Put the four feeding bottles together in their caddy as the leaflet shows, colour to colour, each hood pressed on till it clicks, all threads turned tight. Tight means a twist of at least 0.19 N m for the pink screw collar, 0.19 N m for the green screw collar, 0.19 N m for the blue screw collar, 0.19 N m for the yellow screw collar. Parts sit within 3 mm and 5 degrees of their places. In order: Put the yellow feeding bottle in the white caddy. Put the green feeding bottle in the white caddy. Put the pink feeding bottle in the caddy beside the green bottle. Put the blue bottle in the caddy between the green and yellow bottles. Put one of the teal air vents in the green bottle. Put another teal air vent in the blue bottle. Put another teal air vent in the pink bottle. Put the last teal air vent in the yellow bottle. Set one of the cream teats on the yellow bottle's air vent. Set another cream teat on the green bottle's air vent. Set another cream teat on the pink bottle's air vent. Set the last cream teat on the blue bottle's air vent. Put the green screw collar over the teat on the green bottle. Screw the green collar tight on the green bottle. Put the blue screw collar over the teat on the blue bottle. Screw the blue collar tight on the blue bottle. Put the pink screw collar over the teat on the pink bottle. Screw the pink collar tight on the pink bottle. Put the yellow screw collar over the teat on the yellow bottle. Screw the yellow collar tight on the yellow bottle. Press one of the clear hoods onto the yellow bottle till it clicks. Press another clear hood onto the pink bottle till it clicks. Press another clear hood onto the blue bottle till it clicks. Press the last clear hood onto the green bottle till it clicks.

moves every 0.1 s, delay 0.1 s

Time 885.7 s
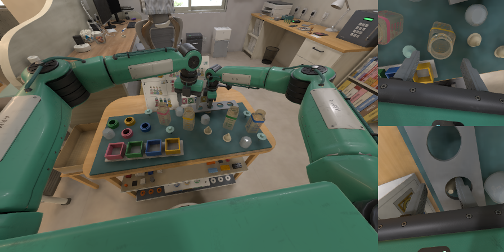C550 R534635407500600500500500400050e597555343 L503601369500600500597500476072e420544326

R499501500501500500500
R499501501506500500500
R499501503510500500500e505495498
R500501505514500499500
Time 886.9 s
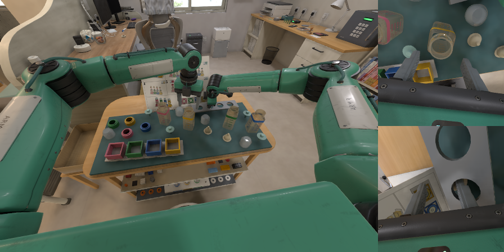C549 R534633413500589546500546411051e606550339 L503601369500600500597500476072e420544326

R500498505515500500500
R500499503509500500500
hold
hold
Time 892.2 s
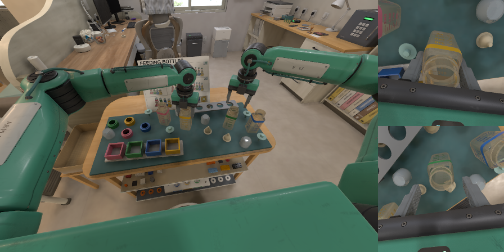C550 R559601372500600500591500459073e634540317 L498611362500600500598500482055e414550325

L472485450500485500500
L473491451499486500500
L475496455499487500500
L482501467499490500500
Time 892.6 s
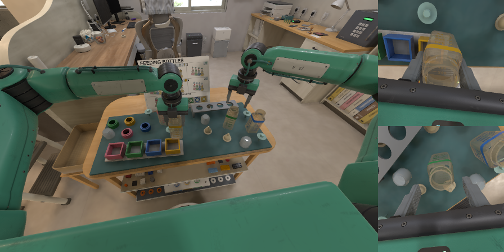C550 R559601372500600500591500459073e635540317 L487605342501600501600499503055e398545319

L489505480499494500500
L495505490499497501500
hold
hold
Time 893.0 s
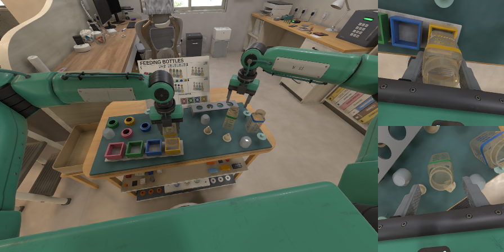C550 R560601372500600500591500459073e635540317 L483607335500600500599500511055e392545316

hold
hold
L499507499
L500515499
L500521498
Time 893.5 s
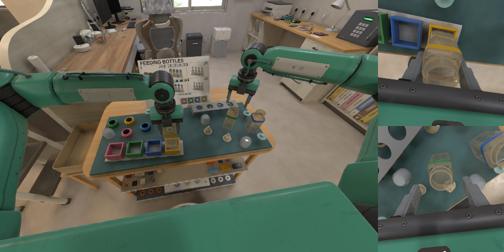C550 R560601372500600500591500459073e635540317 L483608335500600500599500511055e392546316

L500522499e499510501
L499518499
L500513499
hold
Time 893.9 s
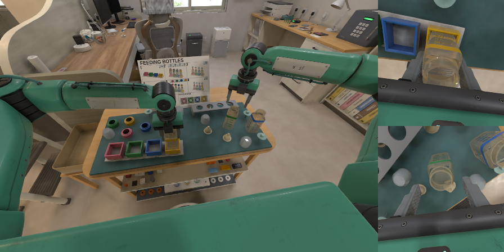C550 R560601372500600500591500459073e635540317 L484617335500600500599500511055e393550316

L499502499
hold
hold
R498511497 L499499499500501500517
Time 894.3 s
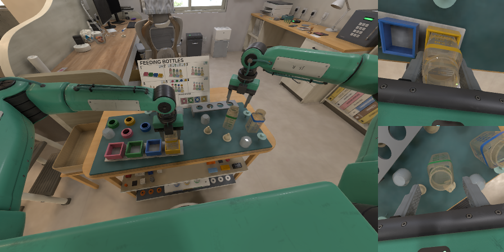C550 R560601372500600500591500459073e635540317 L484618335500600500599500511055e393551317

R498524496500501500500e499506503
R499533497e498508504
R499536498 L500498499
R499532499 L500488498
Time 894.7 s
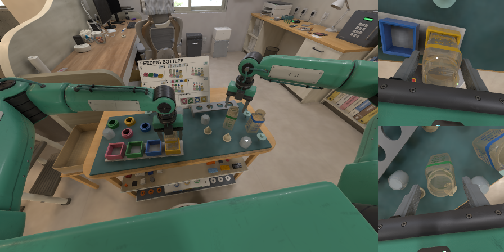C550 R559610372500600500591500459073e634542318 L483619335500600500600500510072e393551317

R499525499 L500476499
R499513499 L499466499
R499504499501500500476 L497462498
L489470497
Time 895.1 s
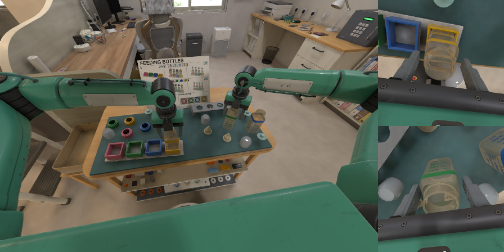C550 R559621371500600500591500459073e634546319 L484610335500600500600500510072e393547316

L478482496500500500497
L462488493e467495478
R499497499 L449488491e455496468
R499488498 L441487489e450498460
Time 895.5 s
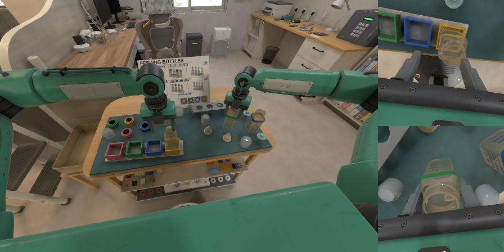C550 R559621371500600500591500459056e634546319 L475601334500600500600500510069e384542310

R497478498 L438487489e451499455
R486471495500499500500 L438488489500500500500
R473468490500497500500 L437489489500500500496
R459467485500495500500 L437491489
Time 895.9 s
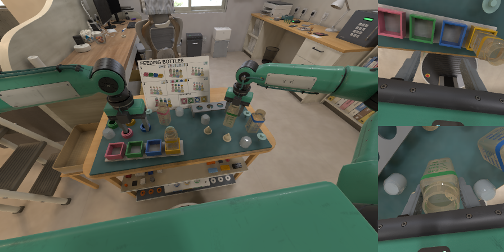C550 R557614371500600500591500459056e634544319 L450596330500600500599500510069e364542292

R450467482500493500500e471481521 L437493490
R445469481500493500500e466479523 L437494490
R444469481500493500500e461478523 L437495489
R445469480500493500500 L438494489
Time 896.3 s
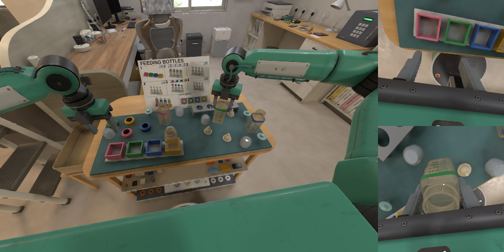C550 R538600364500600501594500467056e623536327 L423593326501600500600499510065e350545268

R445469480500493500500 L438494489500499501496
R446470480500493501500 L437494490
R446470481499493501500e454481515 L439495490500500500500e492506457
R446470481499493501500e451479512 L441495490e495504462
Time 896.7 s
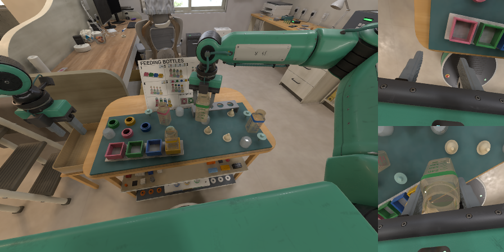C549 R515588356500600501597500477056e606528335 L397591321500600500599500511061e343549246

R446470481500493500500 L446494491
R445474480501493500500 L458495493
R444481480500493500500 L473497495
R444499480500493501500e444496507 L488498498
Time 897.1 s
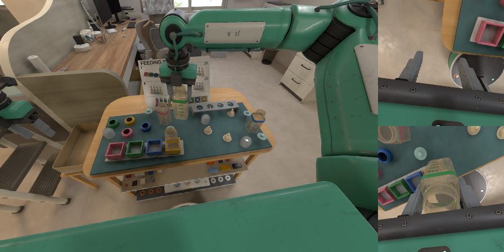C549 R492576349501600500599499487056e585519340 L374589318501600500599499510061e341552232

R445516480500493501500e445504506
R449530482500493501500e447512506
R453537484500493501500
R454541484501494501500
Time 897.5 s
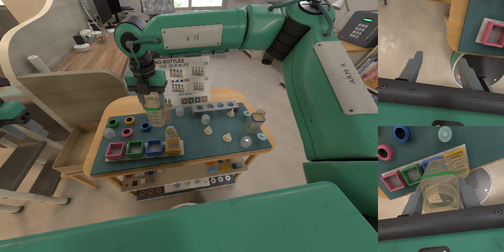C549 R468581341501600500600499497056e562520342 L371589317501600500599499510061e341552230

R454542484501494500500
R456540484500494500500
R460537486500495501500
R470529490501496501500
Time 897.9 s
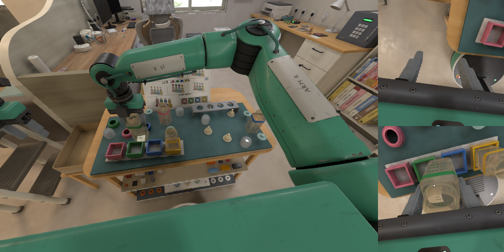C549 R449598334501600500600499506056e541530342 L371589317500600500599500510061e342552230

R480519493501497501500
R492508497
R499503499
hold
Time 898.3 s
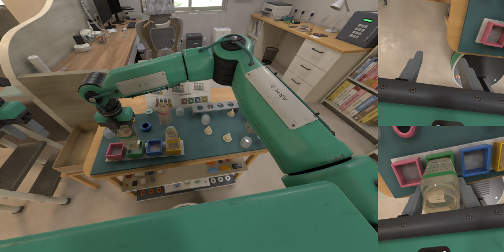C549 R439607331500600500599500510056e531536340 L371589317500600500599500510061e342552230

hold
hold
hold
R502499499
R503499499 L502498500
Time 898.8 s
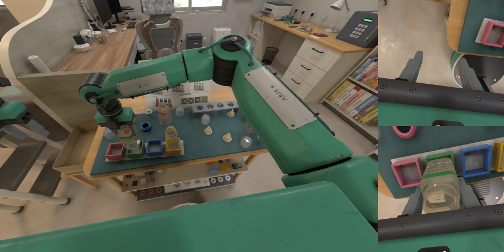C549 R439607331500600500599500510056e531536341 L371589317500600500599500510061e342552230

hold
hold
hold
R500506497
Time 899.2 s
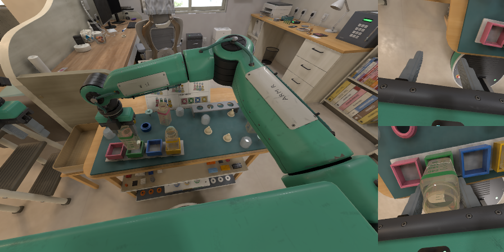C549 R440607331500600500599500510056e531536341 L372589317500600500599500510061e342552231

R500514495 L502499499
R500520496500499500500
R501522498
R501520499
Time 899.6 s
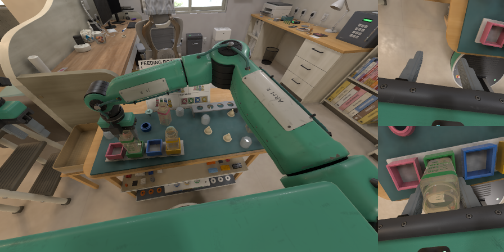C549 R439614330500600500599500511056e530539341 L372589317500600500599500510061e342552231

R501515499e497508500
R501507499e497502499
R501502499
hold
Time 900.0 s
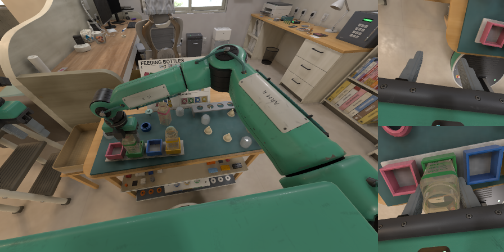C549 R439619330500600500599500511056e529541341 L372589317500600500599500510061e342552231

hold
R501499499500500500517
hold
hold
R501496499
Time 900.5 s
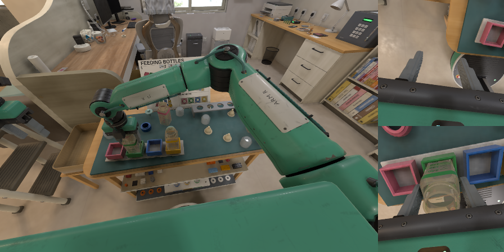C549 R439619330500600500599500511073e529541341 L372589317500600500599500510061e342552231

R501487499
R501475500 L502499500
R501465499 L511500505500501500500
R503462499 L522501512500503500500
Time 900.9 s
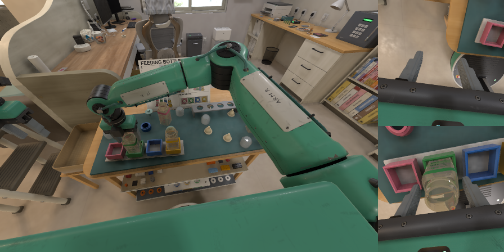C549 R439614330500600500599500511073e530538341 L372589318500600500599500510061e342552231

R512472502 L535503521500505500500
R523484505 L545504528500506500503
R539490509500501500500 L552505532500506501500
R552489512 L555505533500507501500e514490557
